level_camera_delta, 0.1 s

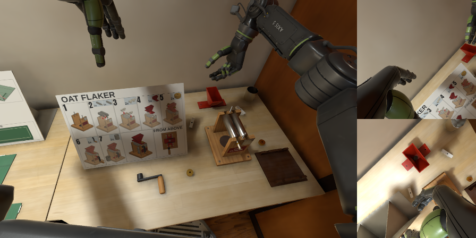R 124 344 488, -81 49 -31, 46 87 15, 46, tips 15 16 124, 24 77 126, 6 77 125, -10 40 66, -21 39 60. L -146 173 333, 1 100 -1, -9 -1 -100, 96, tips 15 12 123, 21 -106 124, 4 -106 125, -13 -107 122, -28 -104 102. Base. Head 5 52. Camera 1420, 1 79 61, 100 -1 0

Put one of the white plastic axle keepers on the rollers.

R510496492501500501500t500500500i500501500m500500500r500500499l500500500 L510495490501500501500 B499499499
